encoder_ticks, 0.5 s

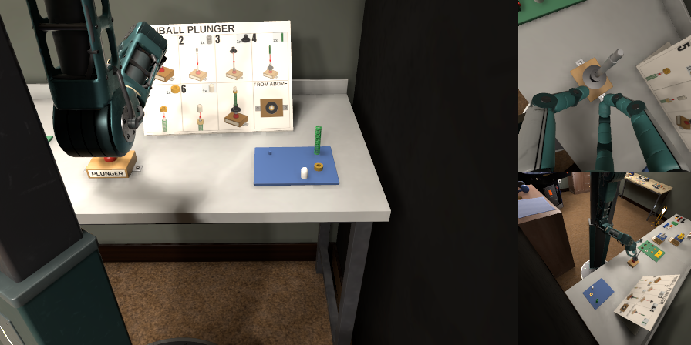R joints -31 -15 117 49 -98 57, 249 243 141, 23 45 -86, 88 -47 0, 17, tips 0 -35 152, 6 3 154, -6 4 154. Torso joints 845. Base. Camera -256 -486 585, 67 46 -58, 55 -84 -2
1694,1875,3379,2608,933,2693,17,0,-35,152,6,3,154,-6,4,154,845,0,0,2048

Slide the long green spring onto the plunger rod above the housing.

1914,1959,3347,2585,822,2699,2,0,-35,152,-1,0,150,1,0,150,845,0,0,2048
